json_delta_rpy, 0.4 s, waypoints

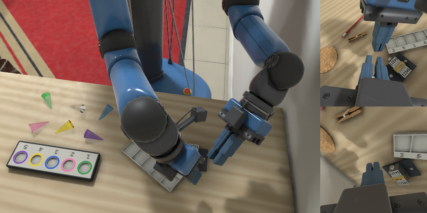R 683 -237 67, 28 35 -89, -85 -35 -40, 2. L 678 -177 97, 24 -73 -64, -95 -6 -29, 9. Camera 840 -395 635, -51 25 -82, 45 89 0

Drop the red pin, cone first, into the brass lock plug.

{"right": {"position": {"x": 20.6, "y": 22.7, "z": 3.0}, "rotation": {"roll": 15.3, "pitch": 4.4, "yaw": -3.9}, "grip": 0.03}, "left": {"position": {"x": 12.8, "y": -0.5, "z": -2.3}, "rotation": {"roll": -3.3, "pitch": -4.4, "yaw": -0.2}, "grip": 0.10}}
